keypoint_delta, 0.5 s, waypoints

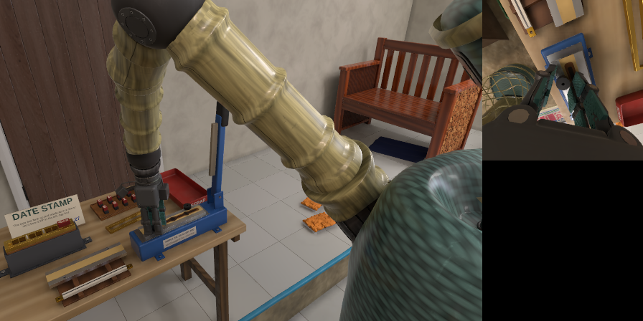R -243 599 759, 1 100 1, 1 -1 100, 32. Base. Camera 695, 0 46 89, 100 0 0

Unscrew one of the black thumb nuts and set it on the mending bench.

R499500499473501509529500492 B500500500
